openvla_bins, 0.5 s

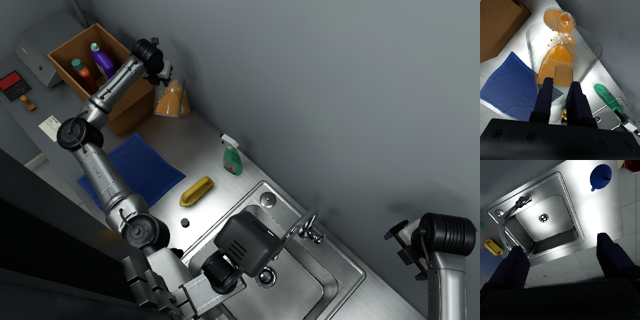R 381 211 815, 2 43 90, 50 77 -39, 94. L -279 -285 1289, 6 26 96, 99 11 -9, 22. Base. Camera 1386, -2 -43 -90

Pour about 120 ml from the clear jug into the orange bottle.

128 128 128 128 128 128 255 127 139 129 147 130 126 0 128 128 128
